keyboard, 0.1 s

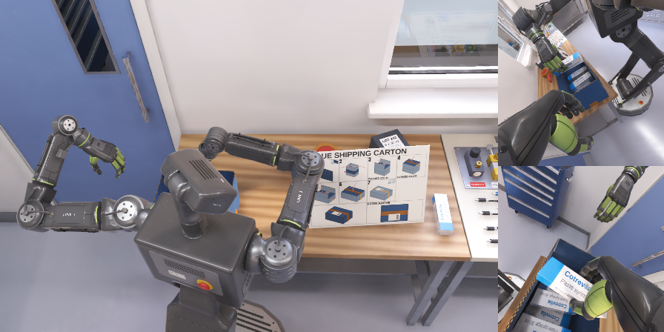R -270 1267 933, 5 99 -12, -96 8 25, 39, tips 15 20 124, 21 74 125, 4 74 125, -12 73 121, -27 72 109. L -570 1231 963, -9 99 -8, -99 -8 10, 49, tips 15 -14 124, 21 -78 125, 4 -79 125, -13 -79 122, -28 -81 110. Base. Camera 2331, -5 79 62, 100 7 0

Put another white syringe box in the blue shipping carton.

R> a18 w4 q3 x15 L> x1
